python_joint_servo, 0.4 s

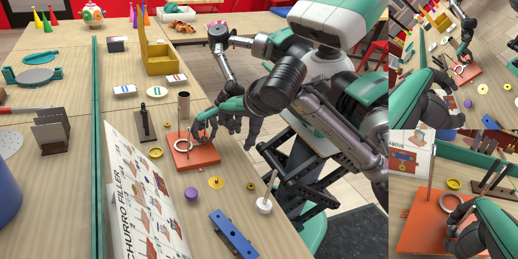R joints 102 54 -109 138 35 -74 121, 447 -88 51, 9 31 -95, 95 -32 -1, 28, tips 16 25 124, 24 65 125, 6 70 125, -10 41 57, -22 41 51. L joints 98 57 -54 93 119 -99 -42, 483 217 318, 0 0 -100, -3 100 0, 45, tips 15 -17 124, 23 -77 125, 6 -77 125, -10 -40 66, -21 -39 59. Torso joints 205. Base. Camera 735 607 690, -26 -74 -62, -95 30 4
right.servo_j([1.773, 0.951, -1.910, 2.412, 0.604, -1.294, 2.109])
right.gripper.move(0.028)
right.move_thumb(0.016, 0.025, 0.124)
right.move_index(0.024, 0.065, 0.125)
right.move_middle(0.006, 0.070, 0.125)
right.move_ring(-0.010, 0.041, 0.057)
right.move_little(-0.022, 0.041, 0.051)
left.servo_j([1.712, 1.000, -0.935, 1.623, 2.083, -1.724, -0.735])
left.gripper.move(0.045)
left.move_thumb(0.015, -0.017, 0.124)
left.move_index(0.023, -0.077, 0.125)
left.move_middle(0.006, -0.077, 0.125)
left.move_ring(-0.010, -0.040, 0.066)
left.move_little(-0.021, -0.039, 0.059)
torso.move(0.205)
base.move(0.000, 0.000, 0.000)

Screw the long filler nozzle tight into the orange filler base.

right.servo_j([1.962, 1.126, -2.082, 2.282, 1.030, -0.626, 1.121])
right.gripper.move(0.032)
right.move_thumb(0.015, 0.023, 0.125)
right.move_index(0.024, 0.069, 0.125)
right.move_middle(0.006, 0.071, 0.125)
right.move_ring(-0.010, 0.040, 0.065)
right.move_little(-0.021, 0.040, 0.056)
left.servo_j([1.712, 0.999, -0.936, 1.623, 2.082, -1.724, -0.734])
left.move_thumb(0.015, -0.016, 0.124)
left.move_ring(-0.010, -0.040, 0.067)
